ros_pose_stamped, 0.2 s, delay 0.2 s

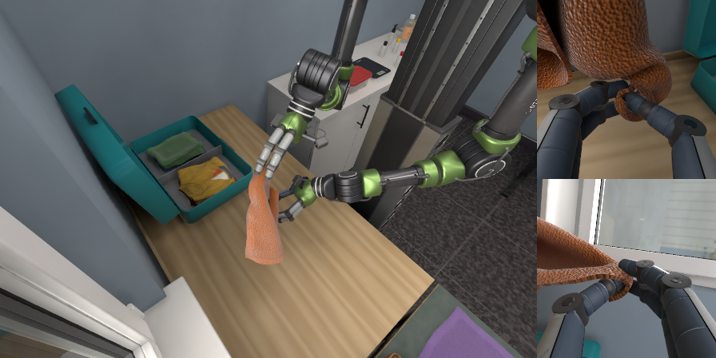R 570 16 514, 89 36 -28, 20 23 95, 0, tips 0 -6 145, 12 1 146, -12 3 147. L 501 -28 237, 91 -16 -39, -24 -96 -15, 0, tips 0 6 141, 12 -7 144, -12 -8 144. Base. Camera 805 310 942, -41 -49 -77, -79 61 3
right_pose: {position: {x: 0.5696, y: 0.0157, z: 0.5140}, orientation: {x: 0.399, y: 0.693, z: 0.474, w: 0.369}}
right_gripper: {position: 0.0000}
right_thumb: {thumb_x: 0.0000, thumb_y: -0.0063, thumb_z: 0.1449}
right_index: {index_x: 0.0115, index_y: 0.0006, index_z: 0.1461}
right_middle: {middle_x: -0.0115, middle_y: 0.0026, middle_z: 0.1466}
left_pose: {position: {x: 0.5009, y: -0.0278, z: 0.2375}, orientation: {x: 0.821, y: -0.142, z: 0.553, w: 0.004}}
left_gripper: {position: 0.0000}
left_thumb: {thumb_x: 0.0000, thumb_y: 0.0058, thumb_z: 0.1410}
left_index: {index_x: 0.0115, index_y: -0.0066, index_z: 0.1440}
left_middle: {middle_x: -0.0115, middle_y: -0.0083, middle_z: 0.1436}
base: {forward: 0.0000, left: 0.0000, turn_left: 0.000}

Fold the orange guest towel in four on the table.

right_pose: {position: {x: 0.5699, y: 0.0158, z: 0.5161}, orientation: {x: 0.399, y: 0.692, z: 0.476, w: 0.369}}
right_thumb: {thumb_x: 0.0000, thumb_y: 0.0268, thumb_z: 0.1217}
right_index: {index_x: 0.0115, index_y: -0.0249, index_z: 0.1294}
right_middle: {middle_x: -0.0115, middle_y: -0.0244, middle_z: 0.1298}
left_pose: {position: {x: 0.4993, y: -0.0271, z: 0.2389}, orientation: {x: 0.822, y: -0.145, z: 0.551, w: 0.003}}
left_gripper: {position: 0.0218}
left_thumb: {thumb_x: 0.0000, thumb_y: 0.0225, thumb_z: 0.1461}
left_index: {index_x: 0.0115, index_y: -0.0207, index_z: 0.1470}
left_middle: {middle_x: -0.0115, middle_y: -0.0207, middle_z: 0.1470}
base: {forward: 0.0000, left: -0.0001, turn_left: 0.000}
